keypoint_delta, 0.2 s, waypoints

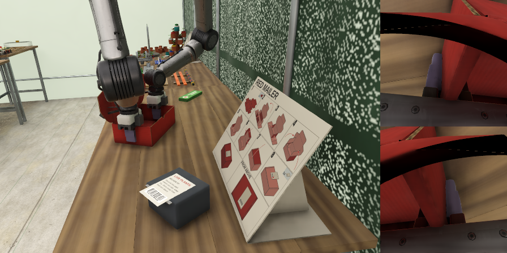R -163 448 1203, 0 100 0, 31 0 95, 10. L -237 448 975, 0 100 0, 30 0 95, 9. Base. Camera 1277, -2 39 92, 100 4 0

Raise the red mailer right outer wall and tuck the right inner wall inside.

R500516497496499481507500515 L500509498507500521496500485 B500500500
